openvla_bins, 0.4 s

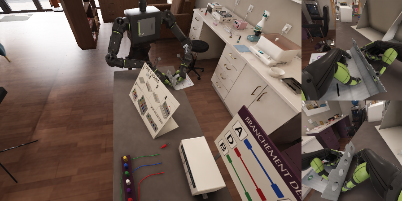R 158 -166 1211, 74 26 62, 26 74 -62, 77, tips 14 -17 121, 15 106 123, 6 44 74, -10 40 66, -22 39 59. L 202 -171 1228, -63 62 48, -23 -73 64, 52, tips 17 -1 124, 14 -93 125, 6 -44 74, -10 -40 66, -21 -39 60. Base. Camera 842, 0 -65 -76

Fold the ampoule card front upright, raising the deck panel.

135 126 127 130 132 125 192 130 131 129 128 128 128 128 128 128 128 128 128 128 128 128 128 128 128 128 128 128 102 128 128 128 128 128 128 128 128 128 128 128 128 128 128 128 128 128 128
